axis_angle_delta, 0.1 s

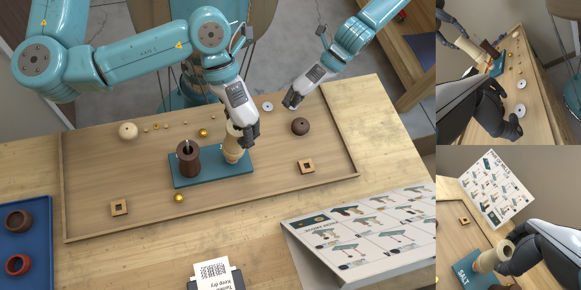R 448 -17 213, -1 0 -100, 96 29 -1, 42, tips 15 17 125, 23 74 126, 6 73 125. L 322 202 49, 1 -2 -100, -45 90 -2, 25, tips 17 -18 107, 16 -74 107, 6 -43 75. Base. Camera 735 -155 819, -39 13 -91, 24 97 4

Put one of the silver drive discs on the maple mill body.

right position: -0.1 0.1 -1.6; gripper: 2.7; thumb: 0.0 1.7 -0.3; index: -0.1 -0.8 -0.1; middle: 0.1 -0.8 -0.2
left position: 0.0 0.0 0.0; gripper: 2.6; thumb: 0.0 0.0 0.0; index: 0.0 0.0 0.0; middle: -0.1 0.0 0.0
base: 0.0 0.0 0.0
